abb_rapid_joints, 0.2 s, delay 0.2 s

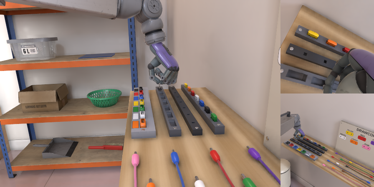R joints -37 80 240 -11 -71 45, 643 432 40, -39 1 -92, 91 -11 -39, 0, tips 17 40 104, 20 52 102, 7 34 77, -8 29 69, -17 31 62. Torso joints 697. Base. Camera 740 -242 212, -22 94 -28, 98 21 -5
MoveAbsJ [-36.8,79.8,239.9,-11.3,-70.8,45.4], vmax, fine, tool0;
g_MoveTo 0.0;
Set_thumb [17.2,39.8,103.7];
Set_index [19.8,52.3,102.1];
Set_middle [6.7,33.7,76.8];
Set_ring [-7.8,29.1,69.3];
Set_little [-17.3,30.7,62.0];
Set_torso [696.6];
Set_base [0.0,0.0,0.0];

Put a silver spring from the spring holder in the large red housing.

MoveAbsJ [-38.0,78.8,184.0,-8.6,-67.5,31.9], vmax, fine, tool0;
g_MoveTo 0.2;
Set_thumb [17.4,42.4,102.4];
Set_index [19.8,50.6,101.0];
Set_middle [6.6,33.2,77.2];
Set_ring [-8.1,29.1,68.3];
Set_little [-16.5,30.9,62.2];
Set_base [0.1,0.0,0.0];
